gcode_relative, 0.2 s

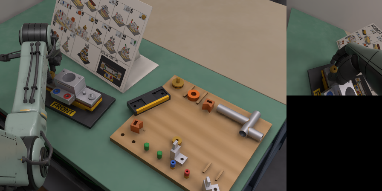R 647 306 86, 0 -1 -100, 84 54 0, 33, tips 20 30 148, 31 82 150, 8 82 150, -13 48 80. Base. Camera 15 -265 819, 64 25 -73, 35 -93 -1

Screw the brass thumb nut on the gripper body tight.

G91 G1 X0.2 Y-0.2 Z0.3 A0.1 B0.0 C1.0 S32.7
